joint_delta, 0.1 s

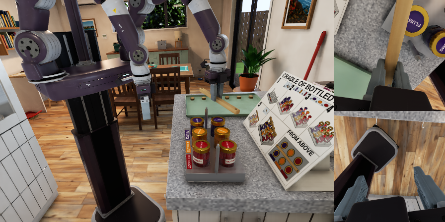R joints -47 14 51 94 0 22 -7, 285 51 174, -1 -1 -100, 81 -59 0, 80. L joints 18 30 34 85 -2 30 -46, 448 321 183, 0 2 -100, -48 -88 -1, 17. Torso joints 944. Base. Camera 812 -349 480, -64 63 -43, 72 69 -6

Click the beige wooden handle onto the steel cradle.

L427515491483512512490492 B500500500
